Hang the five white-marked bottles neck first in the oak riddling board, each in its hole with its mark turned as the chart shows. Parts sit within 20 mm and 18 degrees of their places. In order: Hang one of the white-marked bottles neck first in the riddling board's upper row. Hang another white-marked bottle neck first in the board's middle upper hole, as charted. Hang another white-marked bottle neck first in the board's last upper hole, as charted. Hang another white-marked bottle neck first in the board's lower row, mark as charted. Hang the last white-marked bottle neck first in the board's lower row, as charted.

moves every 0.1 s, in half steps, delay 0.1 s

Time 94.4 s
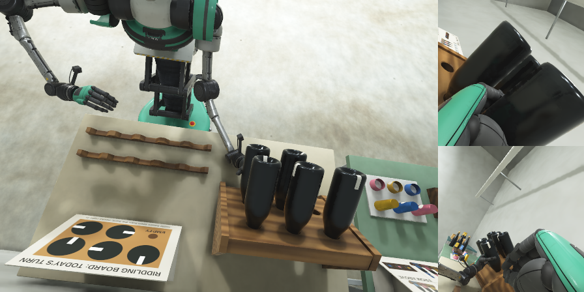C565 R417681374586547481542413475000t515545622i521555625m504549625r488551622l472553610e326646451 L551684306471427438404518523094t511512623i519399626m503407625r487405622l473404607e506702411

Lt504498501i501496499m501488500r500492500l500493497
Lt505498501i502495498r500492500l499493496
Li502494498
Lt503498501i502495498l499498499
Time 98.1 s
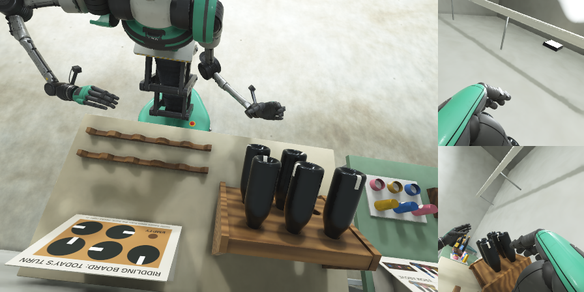C565 R417681374586547481542413475096t514487623i521601626m503602627r487605622l471598605e326646451 L560665364451437440416553512096t515510624i521395624m504395625r487395622l472397603e510716457

Rr500501500l501504498
Rl500502499
hold
Rt501501501
hold
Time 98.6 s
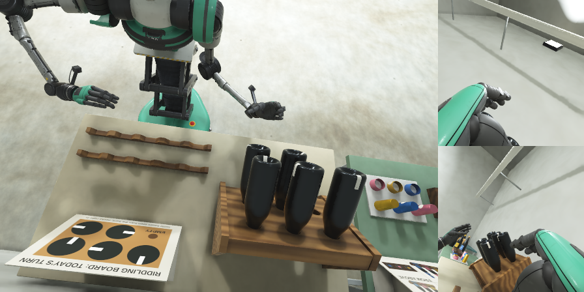C565 R417681374586547481542413475096t514487623i521601626m504607625r487607622l472605602e326646451 L560665364451437440416553512096t515510624i521395624m504395625r487395622l472397603e510716457

hold
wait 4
R501500498
hold
hold
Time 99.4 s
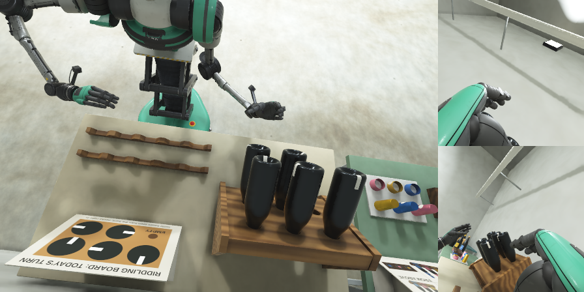C565 R417681374586547481542413475096t515488623i521601626m504607625r487607622l472605602e326646450 L560665364451437440416553512096t515510624i521395624m504395625r487395622l472397603e510716457

hold
hold
hold
hold
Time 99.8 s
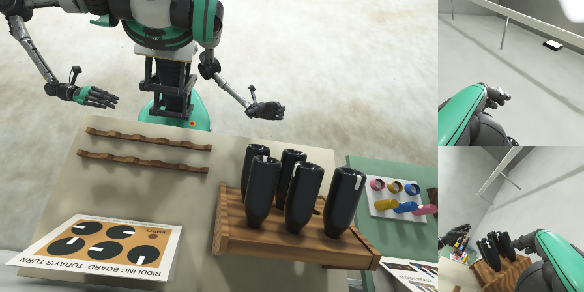C565 R417681374586547481542413475096t515488623i521601626m504607625r487607622l472605602e326646450 L560665364451437440416553512096t515510624i521395624m504395625r487395622l472397603e510716457

hold
hold
hold
hold
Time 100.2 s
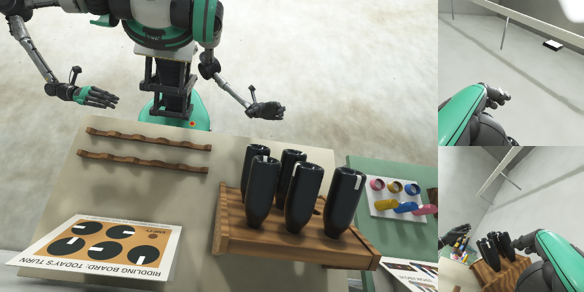C565 R417681374586547481542413475096t515488623i521601626m504607625r487607622l472605602e326646450 L560665364451437440416553512096t515510624i521395624m504395625r487395622l472397603e510716457

done
